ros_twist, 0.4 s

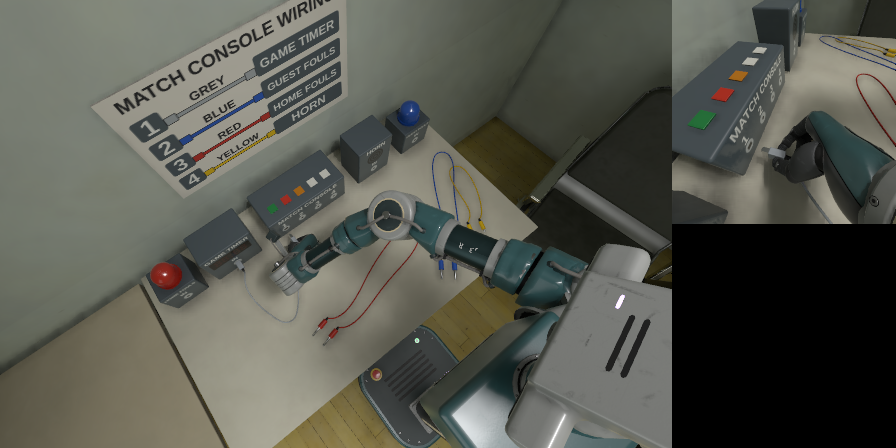R 588 93 53, 58 13 -81, -1 -99 -17, 3, tips 16 34 124, 16 58 126, 7 45 65, -10 43 58, -22 42 52. Base. Camera 213 169 1042, 33 -19 -92, -60 -80 -4

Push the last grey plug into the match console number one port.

twist: {linear: {x: 0.002, y: -0.010, z: 0.001}, angular: {x: 1.06, y: 0.00, z: -0.02}}
gripper: {position: 0.000}
thumb: {thumb_x: -0.001, thumb_y: 0.011, thumb_z: -0.004}
index: {index_x: 0.001, index_y: -0.009, index_z: -0.004}
middle: {middle_x: 0.000, middle_y: 0.000, middle_z: 0.000}
ring: {ring_x: 0.000, ring_y: 0.000, ring_z: 0.000}
little: {little_x: 0.000, little_y: 0.000, little_z: 0.000}
cmd_vel: {linear: {x: 0.000, y: 0.000}, angular: {z: 0.000}}
